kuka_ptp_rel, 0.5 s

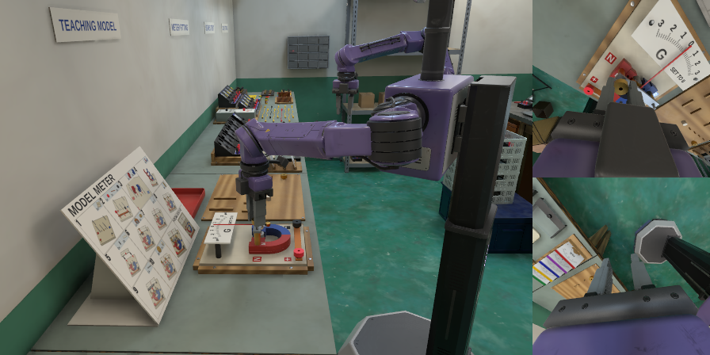R joints 158 51 34 119 -28 -93 -30, 420 -245 244, 0 0 -100, -97 -22 0, 35. L joints 71 114 101 122 -57 -97 101, 317 503 111, 0 0 -100, 89 -46 0, 26. Torso joints 727. Base. Camera -219 1217 558, 54 -77 -35, -82 -57 -2

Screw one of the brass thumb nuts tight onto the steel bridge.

L: PTP_REL {A1 -0.12, A2 -0.21, A3 -1.04, A4 -0.03, A5 -1.19, A6 1.31, A7 -0.43}
L: GRIP(0.1)
